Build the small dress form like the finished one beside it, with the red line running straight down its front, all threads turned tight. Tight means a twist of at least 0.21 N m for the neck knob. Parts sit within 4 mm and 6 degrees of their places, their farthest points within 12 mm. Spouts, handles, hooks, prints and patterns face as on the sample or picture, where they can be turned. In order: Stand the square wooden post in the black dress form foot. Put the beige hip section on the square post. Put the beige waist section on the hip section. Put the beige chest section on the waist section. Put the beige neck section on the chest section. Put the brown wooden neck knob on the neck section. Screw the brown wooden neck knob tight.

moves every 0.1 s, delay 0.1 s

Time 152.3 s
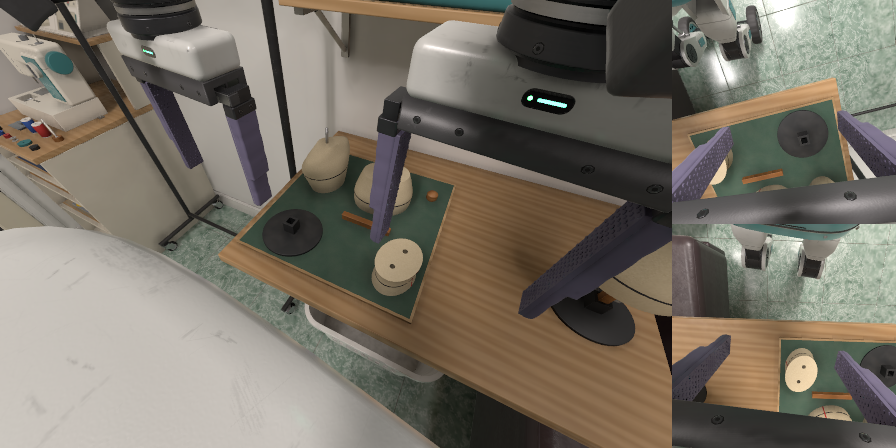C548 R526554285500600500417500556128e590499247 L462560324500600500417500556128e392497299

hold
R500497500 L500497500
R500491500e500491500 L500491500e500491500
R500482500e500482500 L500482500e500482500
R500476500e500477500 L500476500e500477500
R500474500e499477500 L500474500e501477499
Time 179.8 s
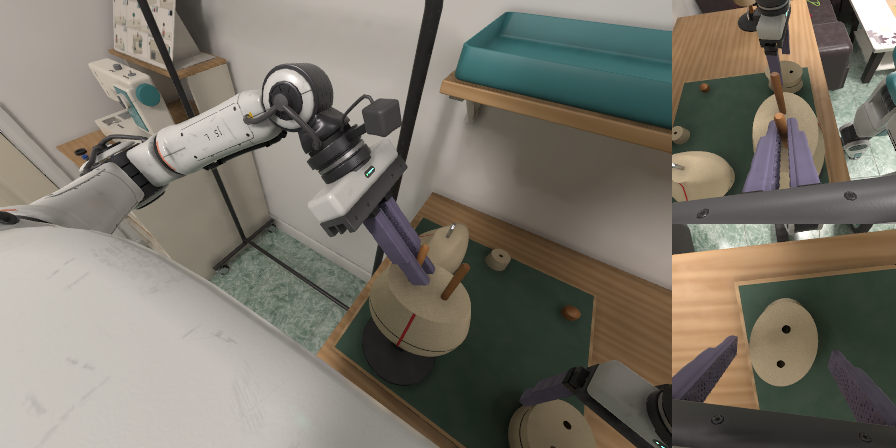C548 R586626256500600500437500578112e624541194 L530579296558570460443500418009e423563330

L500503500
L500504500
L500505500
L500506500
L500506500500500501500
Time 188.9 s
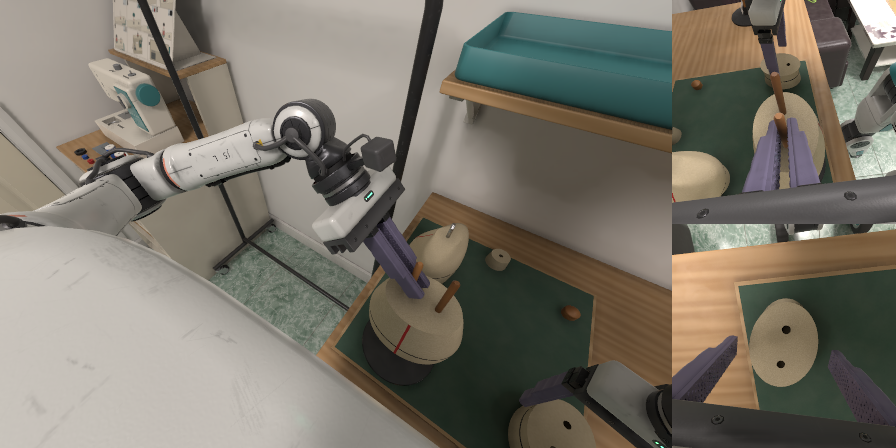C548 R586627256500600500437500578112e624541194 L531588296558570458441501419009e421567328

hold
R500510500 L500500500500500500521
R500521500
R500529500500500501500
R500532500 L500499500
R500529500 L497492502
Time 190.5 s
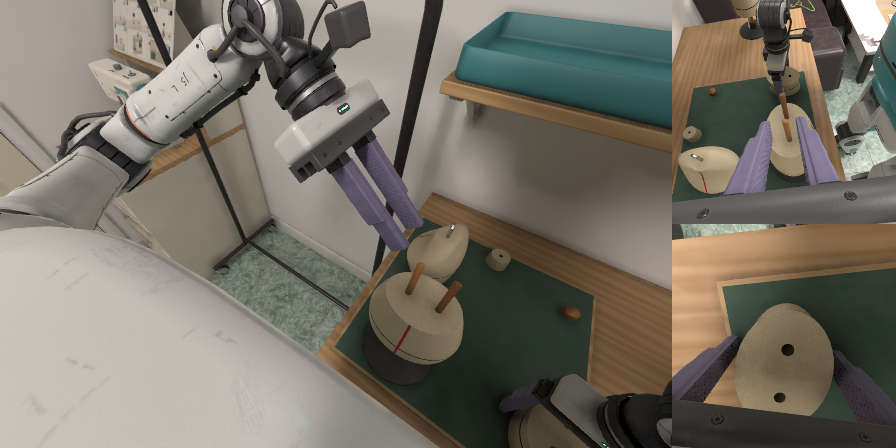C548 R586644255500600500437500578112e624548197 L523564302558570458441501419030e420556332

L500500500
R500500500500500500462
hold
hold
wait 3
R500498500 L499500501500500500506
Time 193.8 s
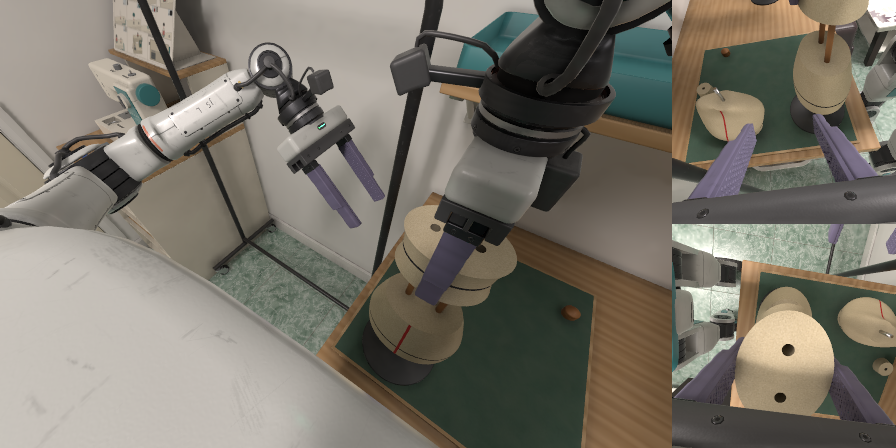C548 R533569294500600500559500581087e593508250 L515585333557571458441501419071e414562327

R502506499501501500500
R502505499
R501503500
hold
R500501500
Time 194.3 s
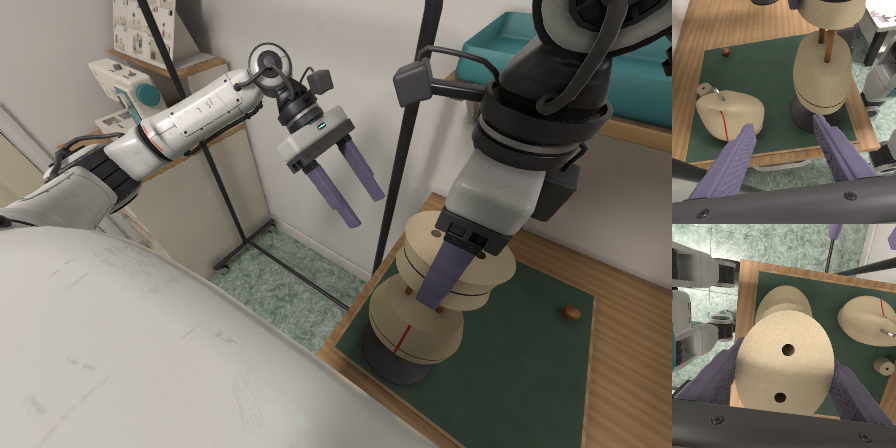C548 R533571294500600501559499581087e594508249 L515585333557571458441501419071e414562327

R500502500
R500504500
R500506500
R500509500
R500514500
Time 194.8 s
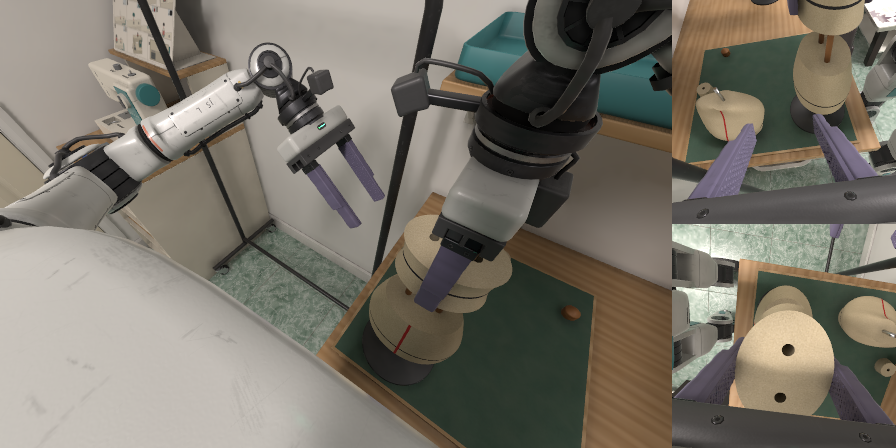C548 R533574294500600501559499581087e594509250 L515585333557571458441501419071e414562327

R500519500
R500523501
R499525501e500508503
R499524500
R500520500
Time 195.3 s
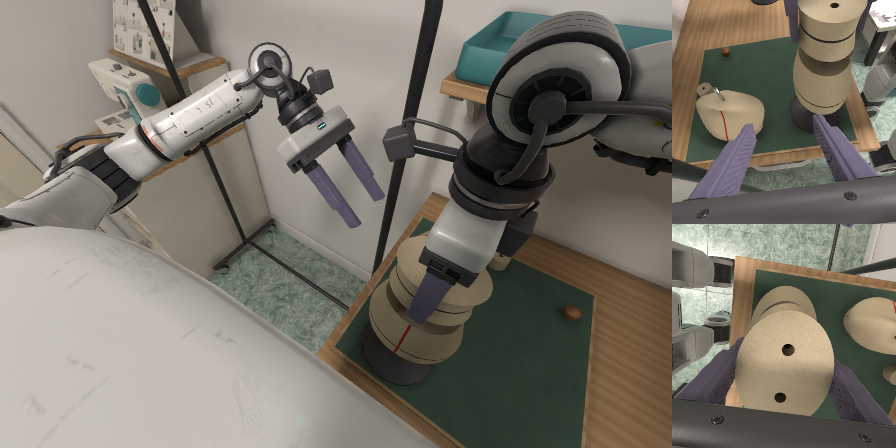C548 R533585294500600500559500581087e595514251 L515585333557571458441501419071e414562327

R500515500
R500511500
R500508500
R499506500
R500506500
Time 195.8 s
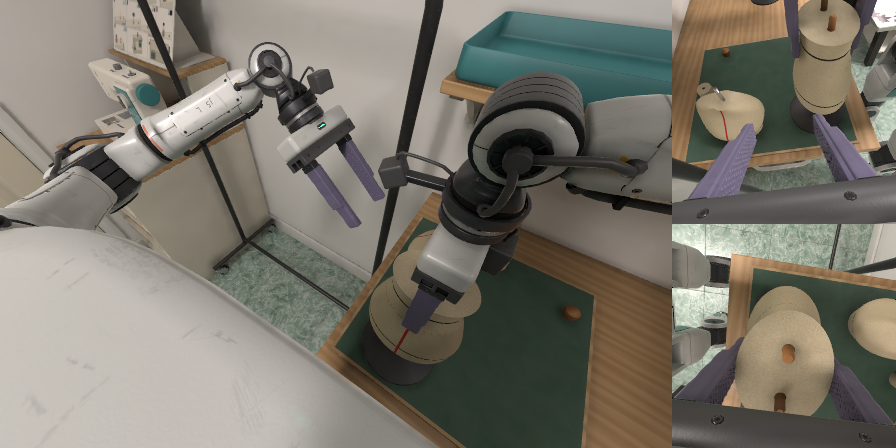C548 R533592294500600501559499581087e595517252 L515585333557571458441501419071e414562327

R500508500
R501510500
R501512500
hold
R501513500
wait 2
R501515500
R501517500
R501518500
R501517500
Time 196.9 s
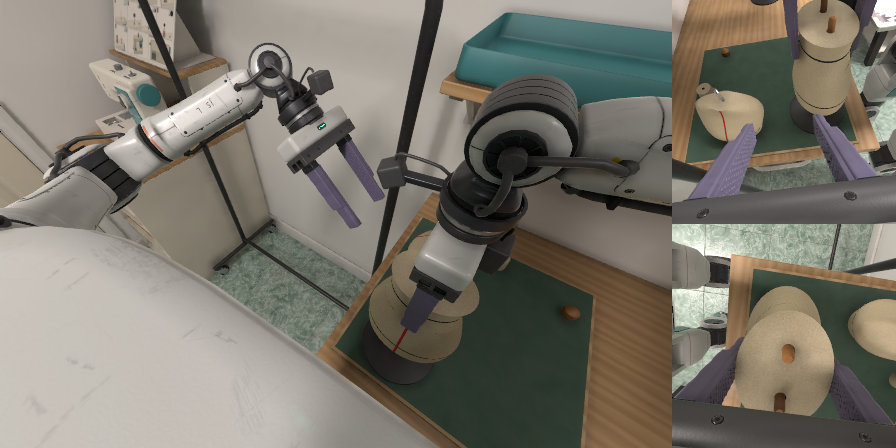C548 R533592295500600501559499581087e595518253 L515585333557571459441501419071e414562328

R501510500
R501503500
R501501500
R501500500500500500519
hold
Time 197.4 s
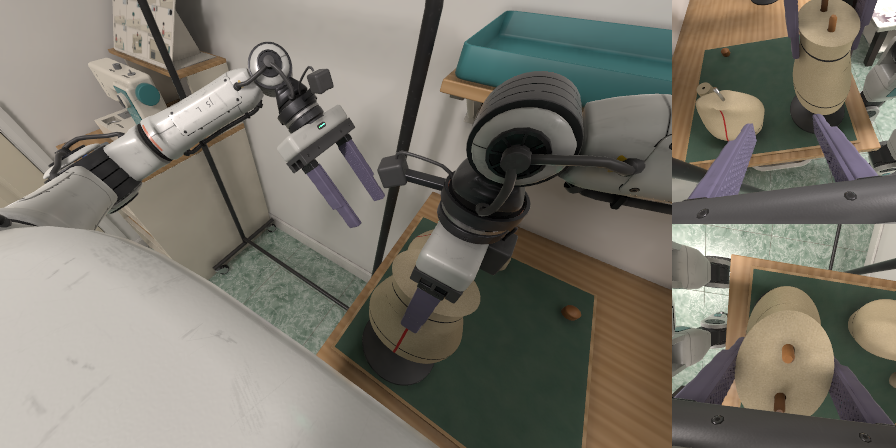C548 R533592294500600501559500581087e595518252 L515585333557571458441500419071e414562327

hold
hold
hold
hold
R500498500
R500488500
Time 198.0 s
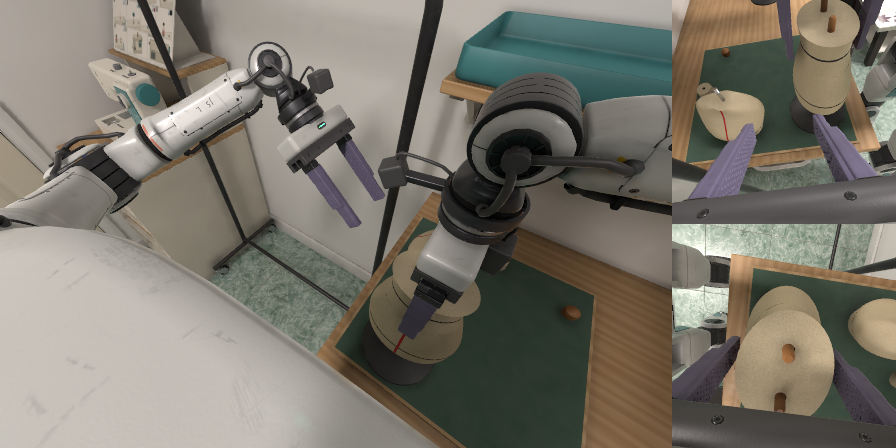C548 R533592294500600501559499581106e595517252 L515585333557571458441501419071e414562327

R500477500
R500466499
R500459500
R501459501500501499500
R503464504501503499493
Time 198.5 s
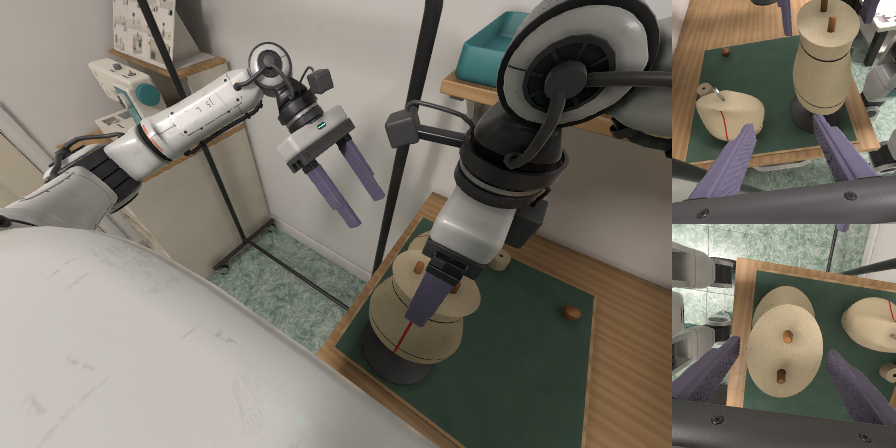C548 R533576294500600501559499580106e594509250 L515585333557571458441501419071e414562327

R508476511503508499500
R516489520505515498477
R525501532510524497500
R530510541516530496481
R530518544522531496500
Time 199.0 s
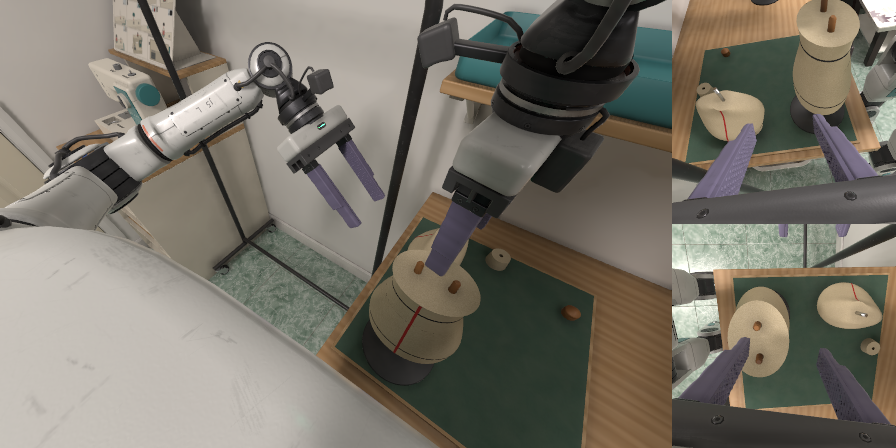C548 R540567303505599509576491564083e594505248 L515585333557571458441501419071e414562327

R527525544526530498483
R524531542528529502500e507509499
R522537541527529506495
R519540538520529512500
R516542533512527517500
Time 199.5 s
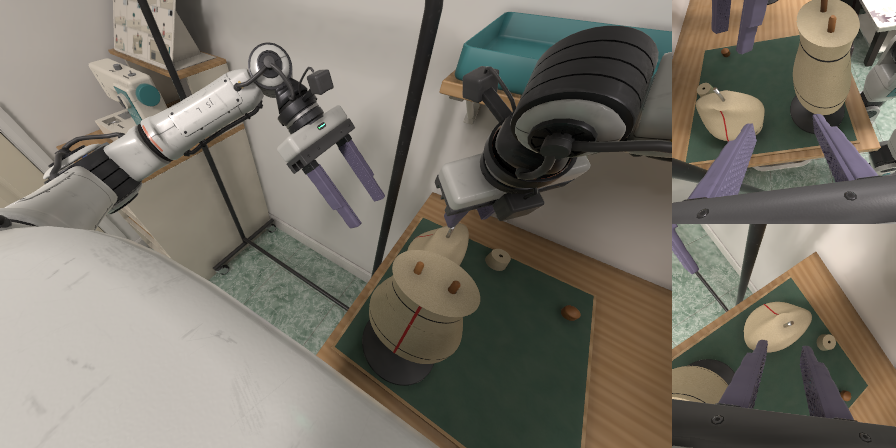C548 R555582326521587545597475504041e597509248 L515585333557571458441501419071e414562327

R513534525505522516500
R508524516502515513500
R503512507501507507500
R501504502
R500501500500500500500
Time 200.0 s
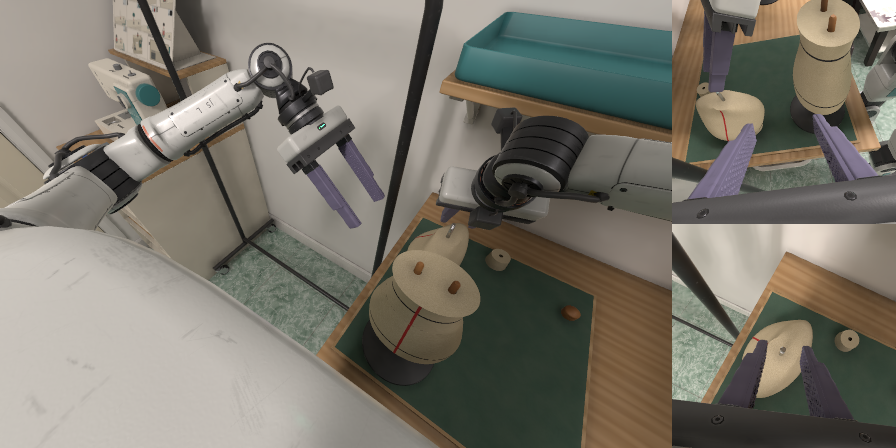C548 R561597338516586548595500468041e598523251 L515586333557571458441501419071e414562327

hold
R500502500
R500513503
R501525506
R502529508
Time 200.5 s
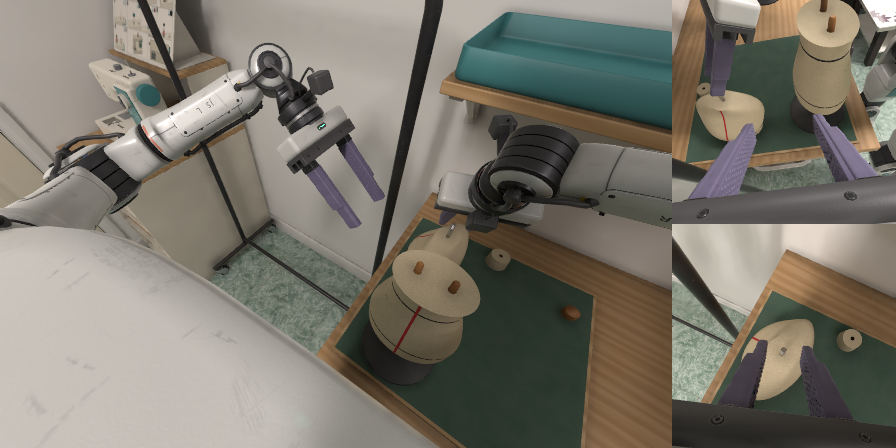C548 R561601339516587547595500468041e598524251 L515586333557571458441501419071e414562327

R501526507e495513506
R500516504e497506503
hold
R500500500
hold
R500500499500500500460
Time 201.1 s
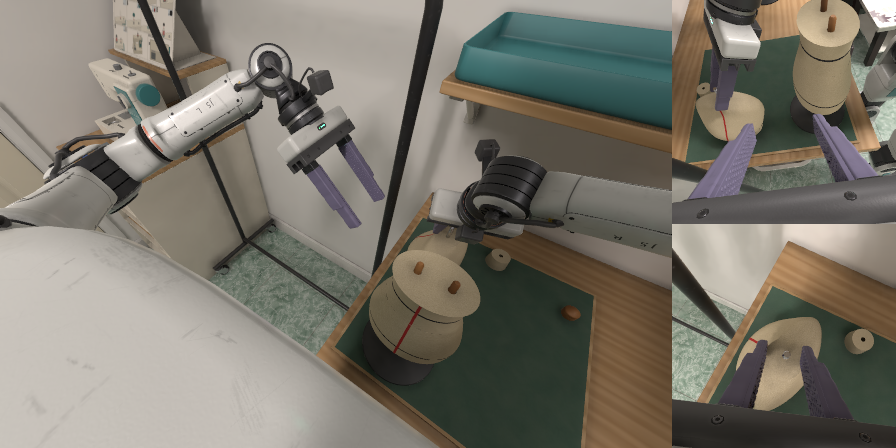C548 R562610341516587547595500468041e596530254 L515586333557571458441501419071e414562327

hold
R500500500
hold
hold
hold
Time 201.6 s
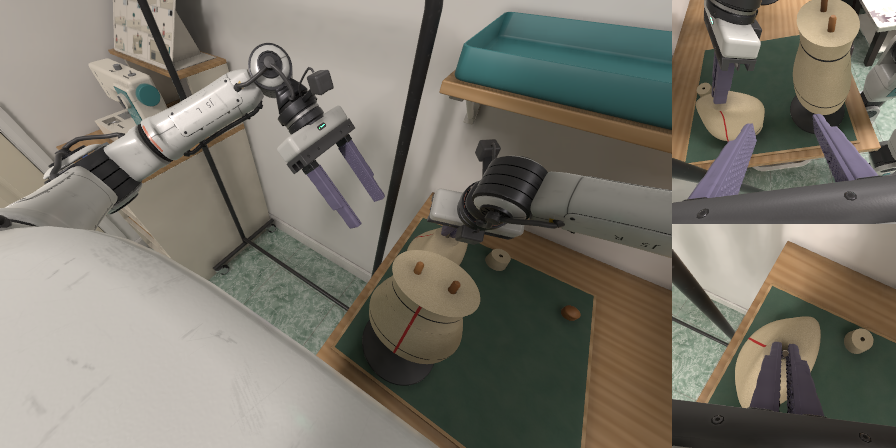C548 R562610341516586547595500468007e596530254 L515586333557571458441501419071e414562327

R500498500
R500487500501499500500
R500474500503498497500
R500464499509495490500
R499460498515491483500
R498461496518488478500
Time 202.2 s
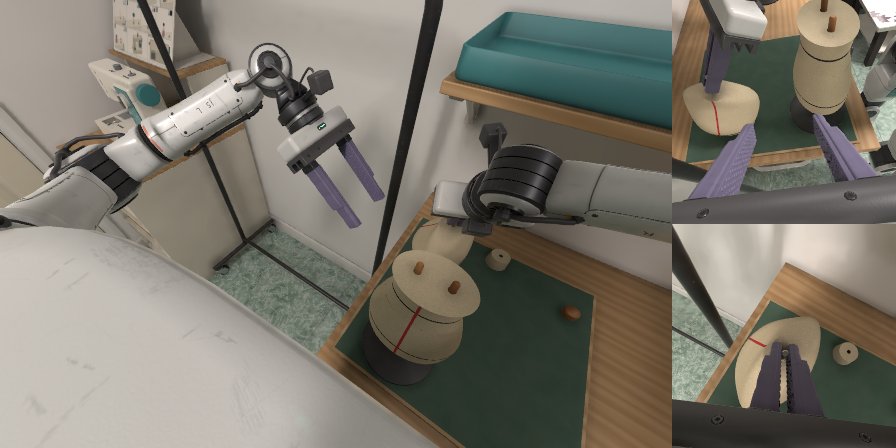C548 R561596341524577560596490475007e598522251 L515586333557570458441500419071e414562327

R498462493516486476500e498476495
R496456487507481478500e501464486
R495449480496477481500e506453472
R495448476487475486500
R494450475482475491500
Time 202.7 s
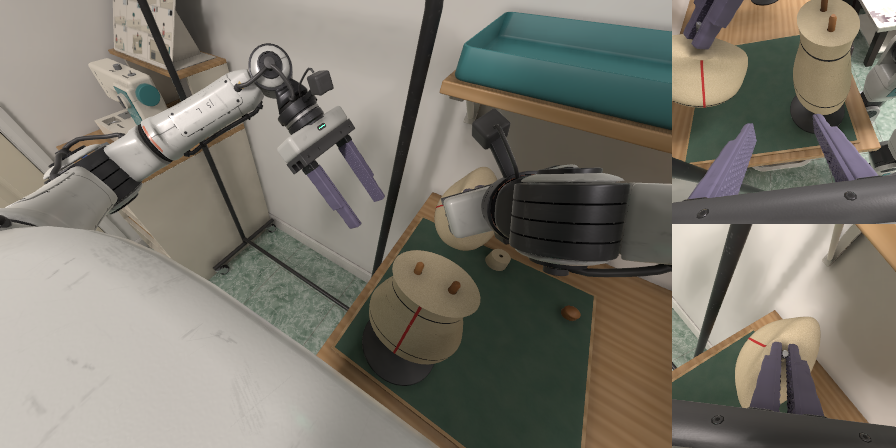C548 R559572332522564573589457511007e600502239 L515586333557570458441500419071e414562327

R493452475480474495500
R493454476481474499500
R491455476482473502500
R488454473482470504500
R483454470484467507500
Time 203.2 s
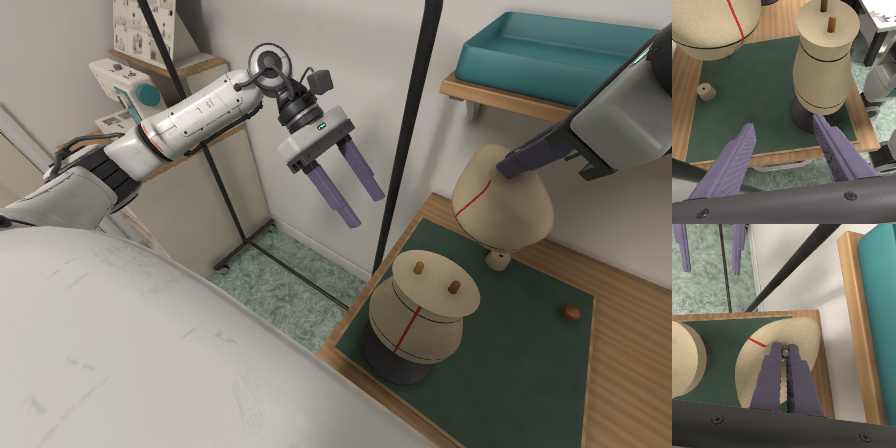C548 R555547318492587548568470566007e605494225 L515585333557570458441501419071e414562327

R478457468486466510500
R473465467488468510500
R468475468491472510500
R465485471493476510500
R465494474494480509500
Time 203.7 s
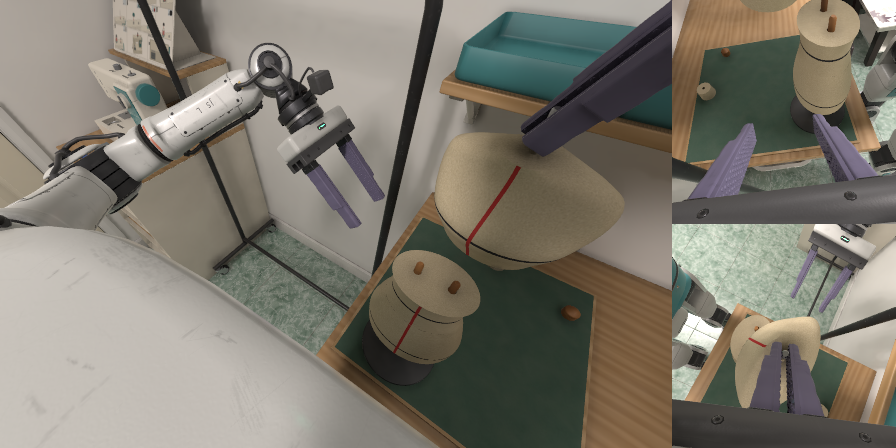C548 R542532302460590518529493596007e605497228 L515586333557571458441501419071e414562327

R472503480496486507500
R483511488498492505500
R493512495
R498506498499499501500 L500500500
hold
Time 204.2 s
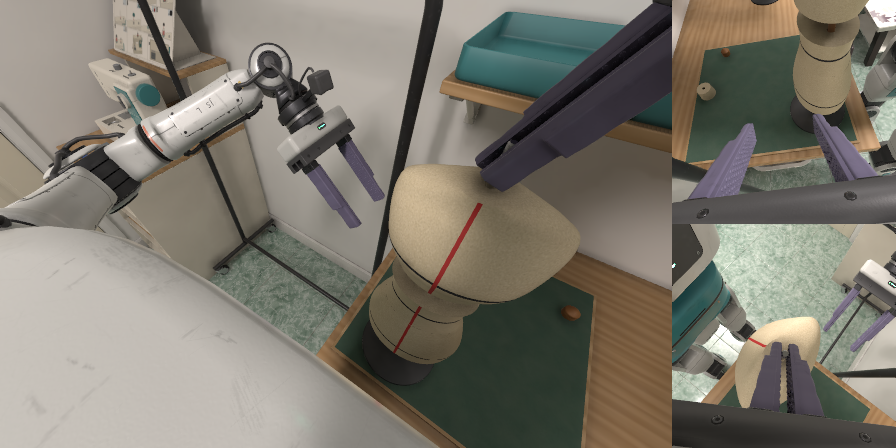C548 R532535295450586506511500599007e605502233 L515585333557571458441501419071e414562327

hold
hold
R499502500
R498505500500499501500
R499506500
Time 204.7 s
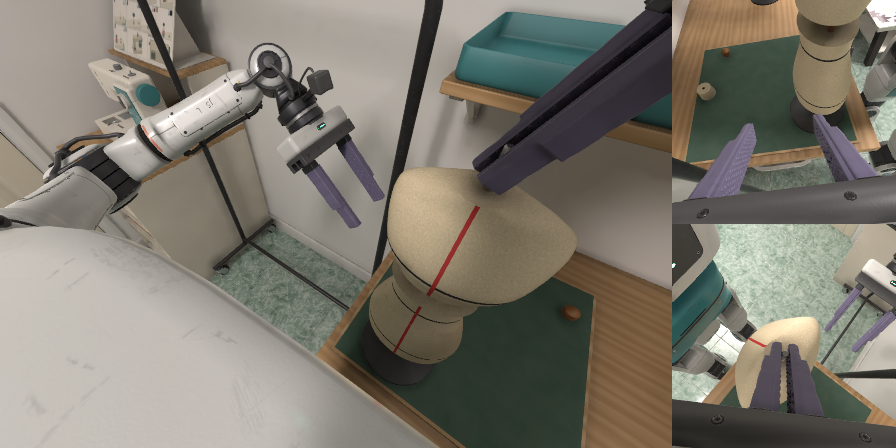C548 R531536295450586505511501599007e605503233 L515586333557571458441501419071e414562327

R500504500
R500503499e501498497
R500503500
R500504500
R500507500
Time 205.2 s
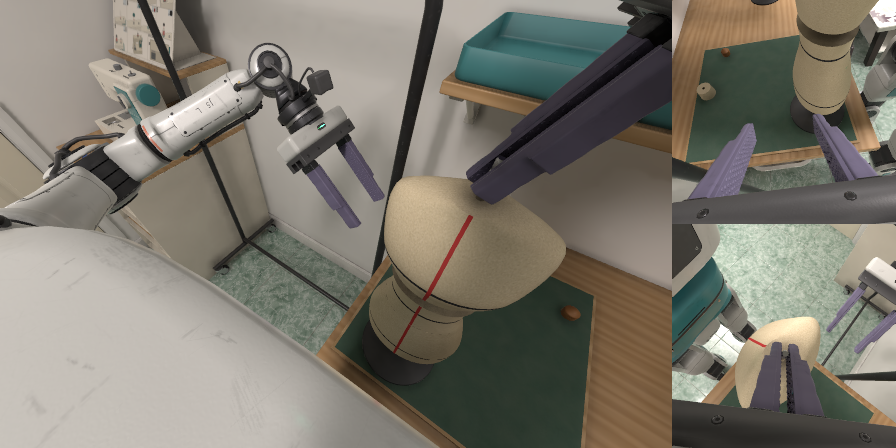C548 R531539295449586504510501600007e606504233 L515586333557571458441501419071e414562327

R500509500
R500508499
R500506499
R500505500
hold
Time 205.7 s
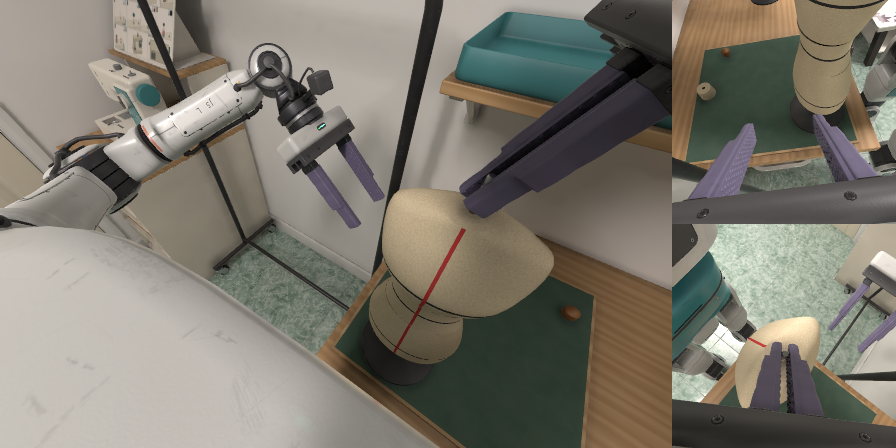C548 R531543294449586505510501599007e607506233 L515586333557571458441501419071e414562327

hold
R500501499
R500502499500500500527 L501500498500500499507
L503499488498500496500
L507499475495499493524
L512498459492499488500
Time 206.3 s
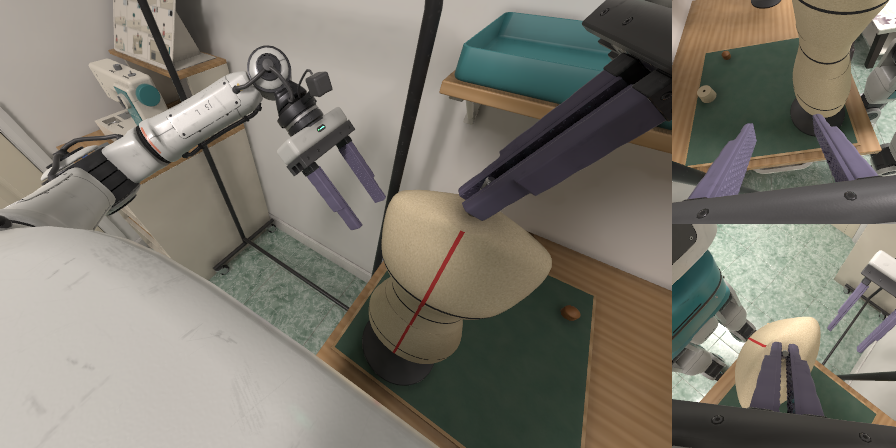C548 R531543294449586505510500599024e607506232 L516585329560567457441501419071e411563325

R500499500 L515497447491500484531
R503488500 L516496445490502483500
R506476500 L516496451489503484500
R509469500 L514497466489502487503
R512468500500501499500 L512498479490501490500
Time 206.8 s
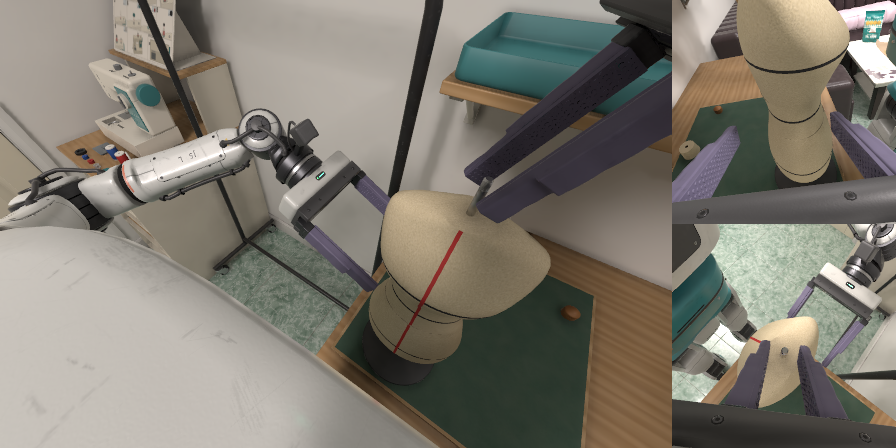C548 R533538294449586505510501599034e607504232 L523584305573543447440503420111e404569317

R516480502499504496500 L518502481493500492500
R522496506499508493505 L525506479495500495500
R532516511500514489500e502492489 L525507481497500498500
R541530514500519486509e505494486 L520506486
R547538517502523485500e507498485 L511504492
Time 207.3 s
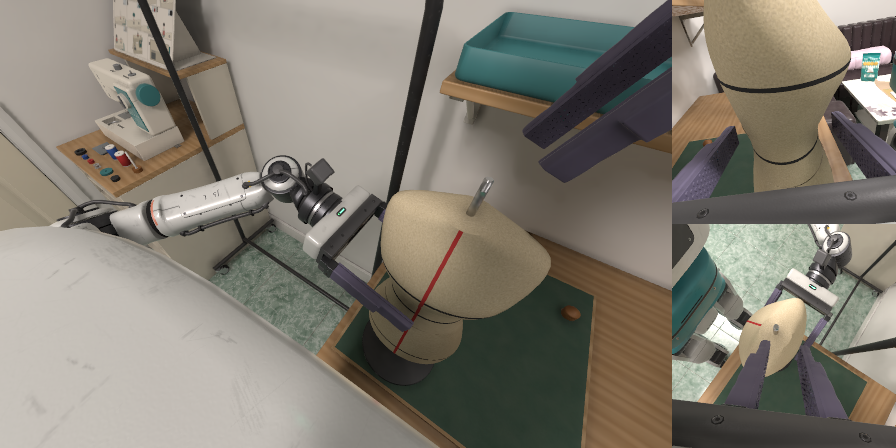C548 R546535297462592511526499597044e606498228 L535586293577526442440500420114e412581314

R549543520505526485506 L503502497
R547546521509528488500
R542548521513528491506
R537551522517528496500
R531551523520527500507
